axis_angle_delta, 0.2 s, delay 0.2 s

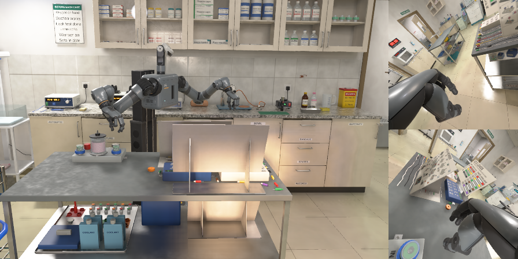R 159 -650 209, 1 1 -100, 100 -3 1, 41, tips 17 18 123, 26 76 125, 6 76 125, -13 41 66. L 519 286 222, 1 0 -100, -95 30 -1, 12, tips 17 -27 123, 25 -66 125, 6 -44 75, -13 -40 67. Base. Camera 1360 -2064 656, -43 87 -24, 89 45 2

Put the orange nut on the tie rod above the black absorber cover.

right position: 9.6 -0.5 -3.3; rotation: -0.03 -0.02 1.00 18.5; gripper: 4.5; thumb: 0.0 -0.2 0.0; index: 0.0 0.2 0.0; middle: 0.0 0.2 0.0; ring: 0.0 0.0 0.0
left position: 0.1 0.0 0.0; gripper: 1.2; thumb: 0.0 0.0 0.0; index: 0.0 0.0 0.0; middle: 0.0 0.0 0.0; ring: 0.0 0.0 -0.1
base: 0.0 0.0 0.0
